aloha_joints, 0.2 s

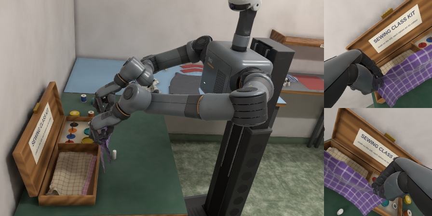R joints 51 37 -53 114 29 -95 81, 581 -37 1014, 1 7 -100, 98 -18 0, 0, tips 15 43 123, 24 53 126, 6 57 122, -14 43 56. L joints 85 74 -95 117 57 -46 71, 613 151 1014, -1 -6 -100, -99 16 0, 0, tips 17 -41 123, 24 -55 124, 6 -52 124, -14 -42 56. Torso joints 685. Camera 715 984 1625, -31 -82 -48, -95 29 12
[1.489, 1.288, -1.654, 2.040, 0.987, -0.802, 1.234, 0.00, 0.017, -0.041, 0.123, 0.024, -0.055, 0.124, 0.006, -0.052, 0.124, -0.014, -0.042, 0.056, 0.887, 0.654, -0.929, 1.983, 0.504, -1.652, 1.406, 0.00, 0.015, 0.043, 0.123, 0.024, 0.053, 0.126, 0.006, 0.057, 0.122, -0.014, 0.043, 0.056, 0.685]

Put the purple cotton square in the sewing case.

[1.484, 1.280, -1.652, 1.975, 1.030, -0.771, 1.167, 0.00, 0.017, -0.047, 0.121, 0.024, -0.050, 0.122, 0.006, -0.049, 0.123, -0.013, -0.043, 0.056, 0.927, 0.604, -0.943, 1.894, 0.502, -1.625, 1.396, 0.00, 0.020, 0.062, 0.115, 0.023, 0.038, 0.120, 0.006, 0.055, 0.121, -0.013, 0.042, 0.056, 0.685]
